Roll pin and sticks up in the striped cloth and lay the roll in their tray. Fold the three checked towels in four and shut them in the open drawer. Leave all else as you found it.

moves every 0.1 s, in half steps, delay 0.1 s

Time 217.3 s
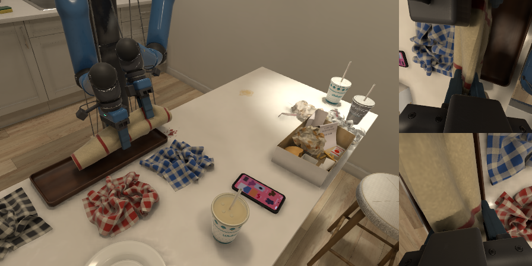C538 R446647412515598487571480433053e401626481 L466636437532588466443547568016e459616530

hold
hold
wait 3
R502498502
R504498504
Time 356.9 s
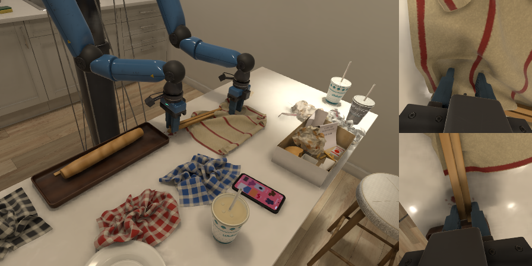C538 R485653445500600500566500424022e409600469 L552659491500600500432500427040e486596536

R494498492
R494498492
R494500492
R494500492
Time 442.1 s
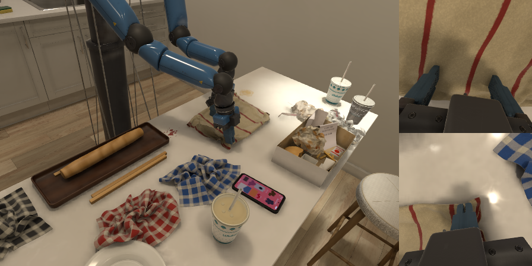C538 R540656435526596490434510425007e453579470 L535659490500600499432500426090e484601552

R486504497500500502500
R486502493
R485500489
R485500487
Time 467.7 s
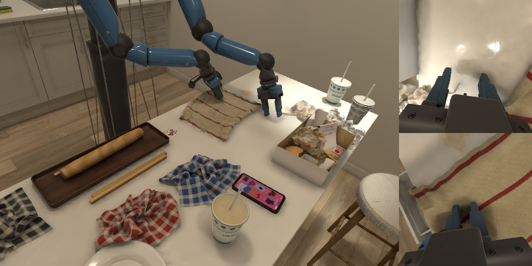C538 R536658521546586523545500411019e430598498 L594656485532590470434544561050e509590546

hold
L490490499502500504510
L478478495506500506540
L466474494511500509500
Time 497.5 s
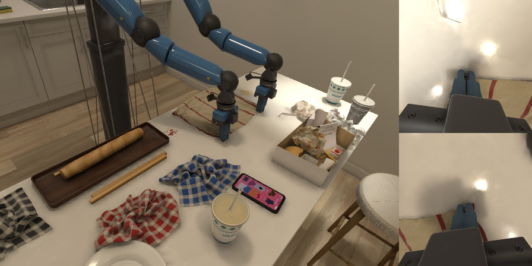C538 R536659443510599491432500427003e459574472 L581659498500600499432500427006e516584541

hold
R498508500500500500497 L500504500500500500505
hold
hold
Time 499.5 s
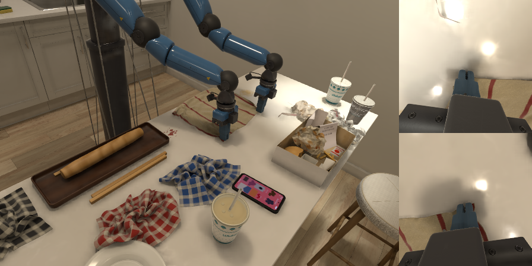C538 R536659444510599491432500427003e459575472 L581659497500600500432500427002e516584541

R500496500 L502494498496500496500
R500484500500500500500 L502480498491500490500
R500464500498500498500 L504462498487500487500
R500448500496500494500 L504446496485500483500
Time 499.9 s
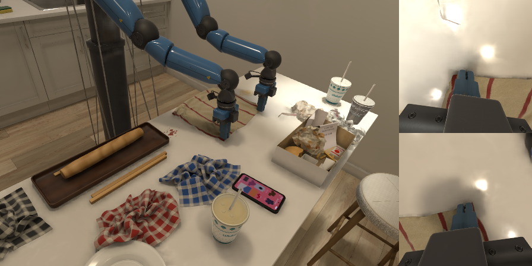C538 R537655443510599491432500427003e456578473 L582655497506600494432499427002e511588544

R498438498492500492500 L504436496485500483500
R500430494489500489500 L506430492485500485500
R501424488487500487500 L509424487487500487500
R503422482487500489500 L513420481487500487500
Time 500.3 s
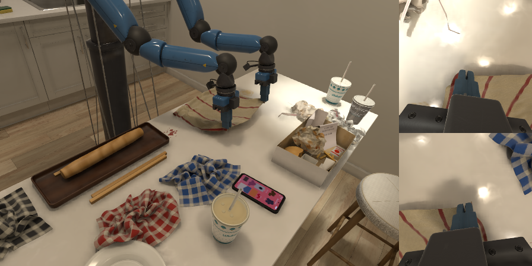C538 R536640442519597483432501427003e450584476 L583640495518597483432500427002e506593548

R505418478487500489500 L517418477487500487500
R505414476487500487500 L517416477487500487500
R505414478487500487500 L515414477487500487500
R503416480487500487500 L513416479487500487500
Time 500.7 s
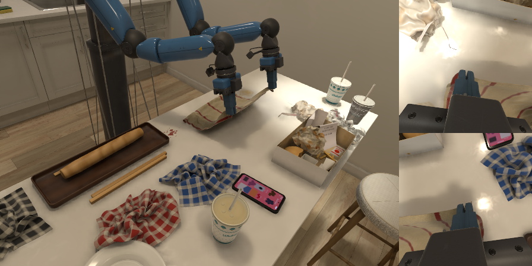C538 R538621437528593475432500427003e447586476 L587621490528592474432500427002e507592547

R505418480485500485500 L511418479487500485500
R505420478485500485500 L511418477485500485500
R507420476485500485500 L511418477485500485500
R509418473485502483500 L511418477485500485500
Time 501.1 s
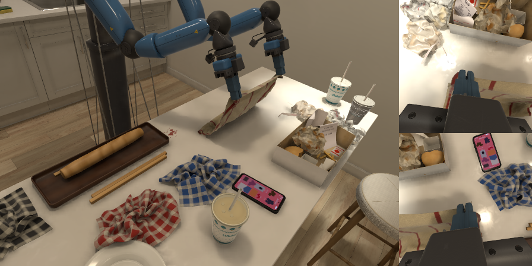C538 R539603432539585465432500426003e447586476 L589603485538585464432499427002e508591545

R508418471483502483500 L511418477485500483500
R507422474485500485500 L509422477485500483500
R505436478487500489500 L505436482487500487500
R505454484492500492500 L503454486491500490500
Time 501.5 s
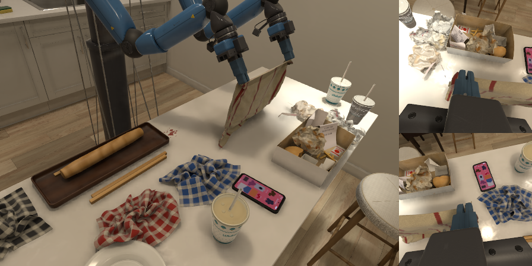C538 R541587427548576456432501427003e449585475 L591586480547576455432499427002e510589543

R504476492496500496500 L504476494
R500492498 L502494498
hold
hold
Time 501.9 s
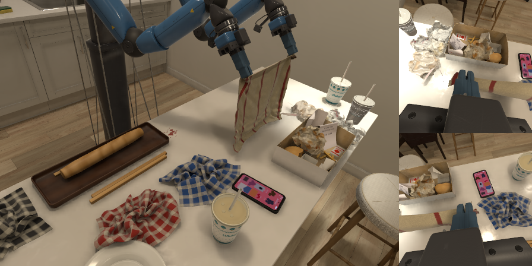C538 R541584426549575455432500426003e449584474 L591583479549574454432499427002e511588543

hold
hold
hold
hold
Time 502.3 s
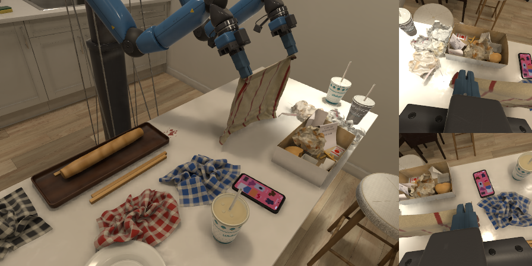C538 R541584426549575455432500426003e449584474 L591583479549574454432500427002e510588543

hold
hold
hold
L500498502
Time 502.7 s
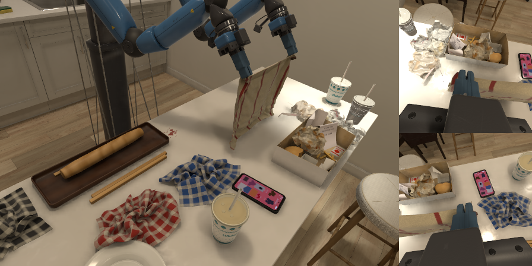C538 R541584426549575455432500426003e449584474 L591583479549574454432499427002e510588543

hold
hold
hold
hold
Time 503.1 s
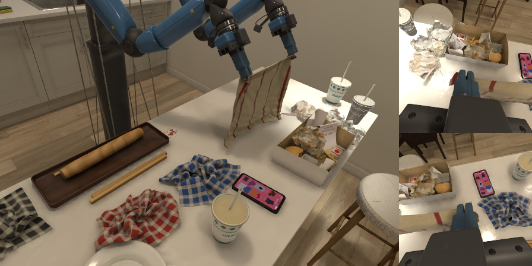C538 R541584426549575455432500426003e449584474 L591583479549574454432499427002e511588543

hold
hold
hold
hold
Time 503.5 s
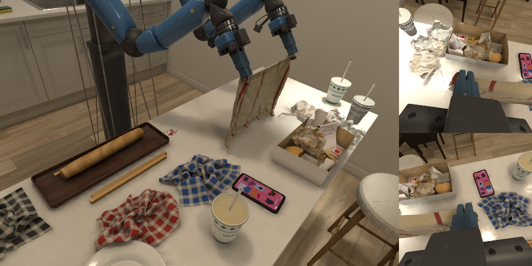C538 R541584426549575455432500426003e449584474 L591583479549574454432499427002e511588543

hold
hold
hold
hold
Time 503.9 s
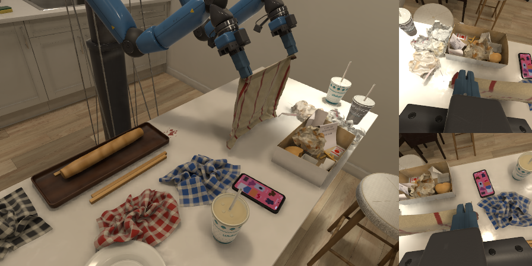C538 R541584426549575455432500426003e449584474 L591583479549574454432499427002e511588543

hold
hold
hold
hold
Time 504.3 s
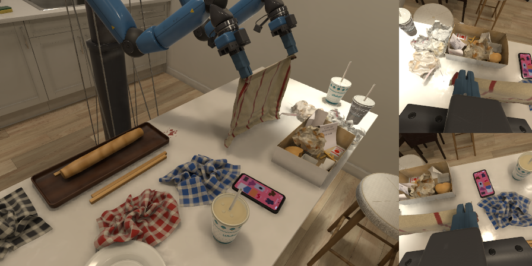C538 R541584426549575455432500426003e449584474 L591583479549574454432499427002e511588543

hold
hold
hold
hold
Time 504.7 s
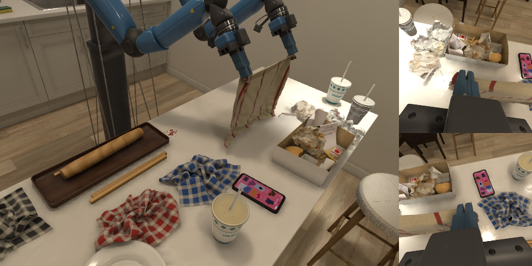C538 R541584426549575455432500426003e449584474 L591583479549574454432499427002e511588543

hold
hold
hold
hold
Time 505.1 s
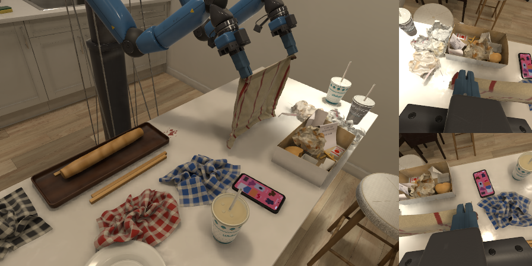C538 R541584426549575455432500426003e449584474 L591583479549574454432499427002e511588543

hold
hold
hold
hold
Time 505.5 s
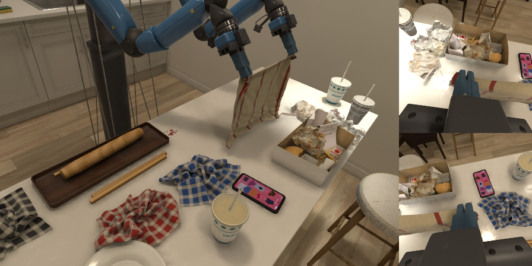C538 R541584426549575455432500426003e449584474 L591583479549574454432499427002e511588543

hold
hold
hold
hold
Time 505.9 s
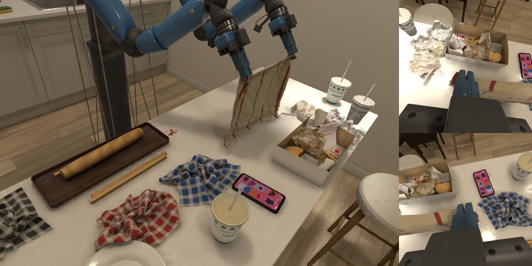C538 R541584426549575455432500426003e449584474 L591583479549574454432499427002e511588543

hold
hold
hold
hold
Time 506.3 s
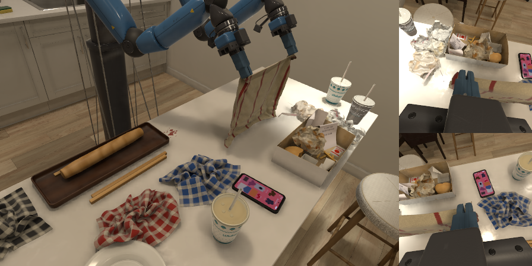C538 R541584426549575455432500426003e449584474 L591583479549574454432499427002e511588543

hold
hold
hold
hold
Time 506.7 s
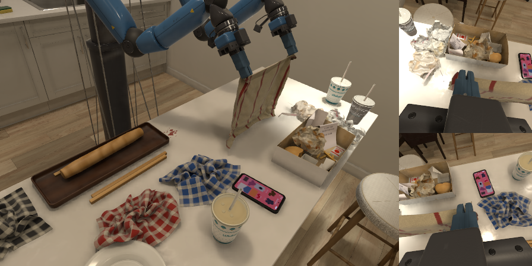C538 R541584426549575455432500426003e449584474 L591583479549574454432499427002e511588543

hold
R492508506498502498500 L492510506
R485520513 L485522513498498498500
R477532521496500498500 L477532521
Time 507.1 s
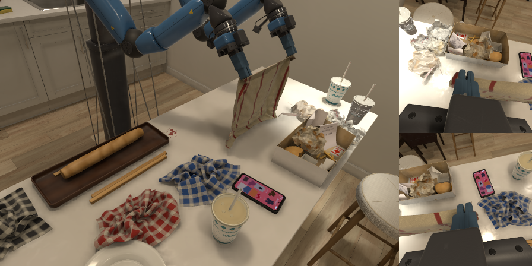C538 R540586427549574454432500427003e447586476 L590586480549574454432499427002e508590544

R471538528 L469540528498500496500
R468542530498500496500 L468546530
R466544530 L466546532498500498500
R466546530 L468546532
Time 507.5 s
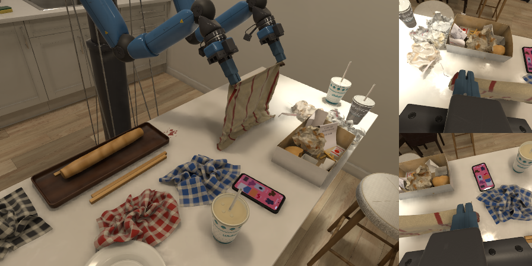C538 R533595434551572453432501427003e437594481 L583595487551572453432499427002e498597552

R468546530 L468546530
R468546532 L468546530
R466544532 L468544532
R466544530 L466546532
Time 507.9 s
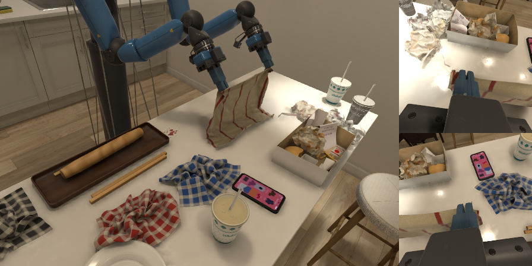C538 R526606440551572453432501427003e426599486 L576606493551572452432499427002e487602560

R466544532 L464544532
R464544532 L466544532
R464546532 L466544532
R466544532 L466544532
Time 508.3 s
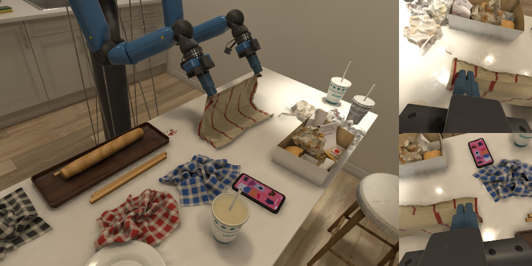C538 R518616447551572453432501427003e415603490 L568616500551572452432499427002e476605568

R466544532 L466544532
R466544532 L466544534
R466544532 L464544534
R464544534 L462544534
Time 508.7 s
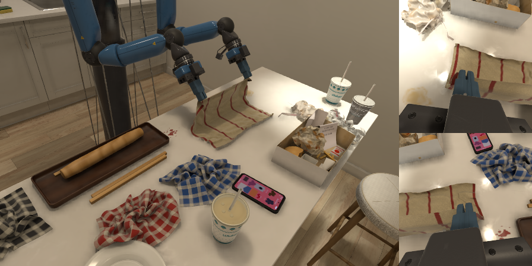C538 R510626455551572453432501427003e404605493 L560625508551572452432499427002e464606575

R462544534 L464546534
R462546536 L464546534
R464546534 L464544534
R464542534 L464542534
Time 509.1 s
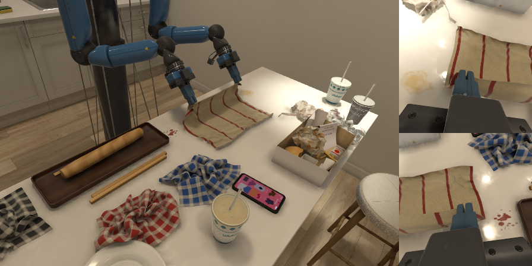C538 R502635462551572453432501427003e393606494 L552635515551572452432499427002e453604581

R464538532 L464540532
R466534530 L466534532
R468532530 L468530530
R470528530 L470526530
